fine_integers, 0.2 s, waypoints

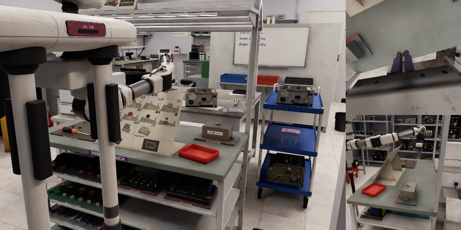R 899 25 207, 0 -1 -100, 12 99 -1, 8. Base. Camera -574 -677 514, 89 39 -25, 41 -91 1
89934,2494,20675,-1818,-31331,112,788,0,0,0

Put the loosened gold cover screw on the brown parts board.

89791,9342,20661,-1811,-31354,82,0,-8,0,-1
